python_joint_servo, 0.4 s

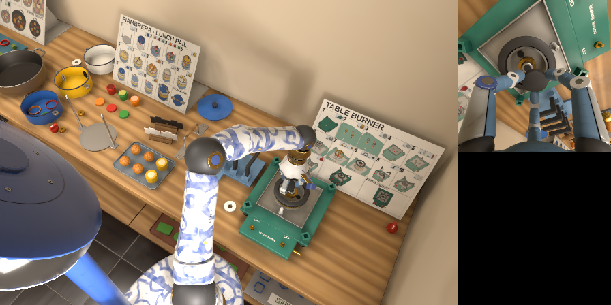R joints -33 44 -56 93 40 66 -153, 550 -30 1005, -2 1 -100, -50 87 2, 39, tips 0 -27 146, 25 14 146, -24 14 146. Torso joints 584. Base. Camera -102 -197 2079, 49 31 -81, 54 -84 1
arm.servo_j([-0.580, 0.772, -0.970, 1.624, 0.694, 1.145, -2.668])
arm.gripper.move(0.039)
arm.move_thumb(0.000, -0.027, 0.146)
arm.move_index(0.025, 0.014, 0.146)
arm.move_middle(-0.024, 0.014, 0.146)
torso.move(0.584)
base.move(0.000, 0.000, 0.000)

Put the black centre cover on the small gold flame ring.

arm.servo_j([-0.519, 0.816, -0.929, 1.607, 0.722, 1.104, -2.701])
arm.gripper.move(0.024)
arm.move_thumb(0.000, -0.022, 0.144)
arm.move_index(0.016, 0.009, 0.143)
arm.move_middle(-0.016, 0.009, 0.143)
